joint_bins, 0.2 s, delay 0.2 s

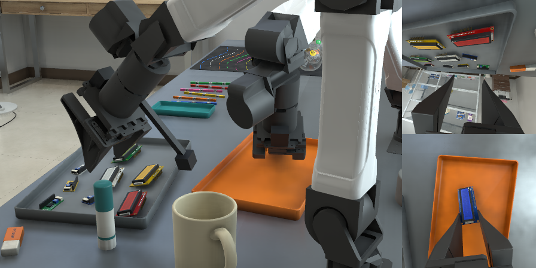R joints 65 37 80 79 106 -43, 267 -35 44, 12 -36 -92, -94 -34 1, 36. L joints 10 1 121 14 91 2, 455 234 84, 69 -10 -72, 13 99 -1, 60. Camera -25 872 401, 42 -84 -33, -90 -44 -1

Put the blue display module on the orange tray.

128 128 130 126 129 128 85 128 126 127 132 128 128 203
